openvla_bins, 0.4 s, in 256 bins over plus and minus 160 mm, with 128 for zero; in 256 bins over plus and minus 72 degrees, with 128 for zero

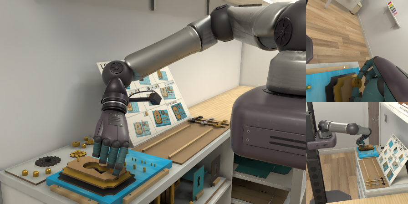R -90 159 657, -19 97 15, 22 19 -96, 9, tips 17 30 106, 18 63 107, 6 45 63, -10 42 56, -22 42 51. Base. Camera 346, 0 -98 -22

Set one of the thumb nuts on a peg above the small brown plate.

130 128 130 128 195 143 0 128 128 128 128 128 128 128 128 128 128 128 128 128 128 128 128 128 128
